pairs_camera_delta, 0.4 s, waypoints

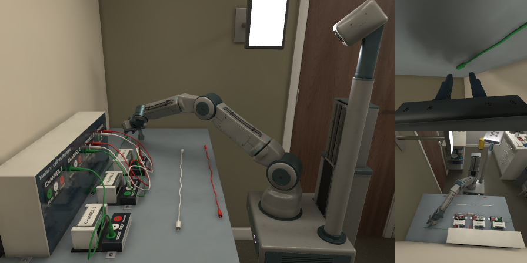R -362 3 1474, -47 38 80, -81 19 -56, 34. Base. Camera 530, 2 -95 -32

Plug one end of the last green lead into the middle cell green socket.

position x=-23 y=+19 z=+39 rotation rx=-0.1 ry=+0.1 rz=+0.1 | base forward=+0 left=+0 turn_left=+0.0
